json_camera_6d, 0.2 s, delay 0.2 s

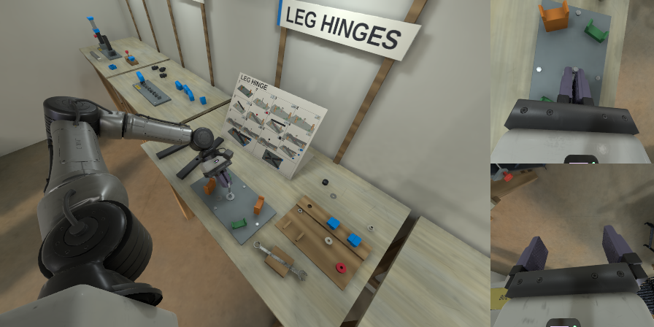R 264 526 58, 0 66 75, 37 70 -61, 94. L -68 69 699, 47 86 20, -74 51 -44, 6. Base. Head 68 49. Camera 647, 0 -66 -75
{"right": {"position": [0.264, 0.526, 0.058], "rotation": [0.927, -0.283, 0.246, 0.374, 0.700, -0.608], "gripper": 0.094}, "left": {"position": [-0.068, 0.069, 0.699], "rotation": [0.479, -0.060, -0.876, -0.740, 0.510, -0.439], "gripper": 0.006}, "base": [0.000, 0.000, 0.000], "head": [1.187, 0.855]}

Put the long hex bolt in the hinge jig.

{"right": {"position": [0.264, 0.526, 0.058], "rotation": [0.927, -0.283, 0.246, 0.374, 0.700, -0.608], "gripper": 0.094}, "left": {"position": [-0.068, 0.073, 0.704], "rotation": [0.477, -0.060, -0.877, -0.741, 0.508, -0.438], "gripper": 0.000}, "base": [0.000, 0.000, 0.000], "head": [1.185, 0.855]}
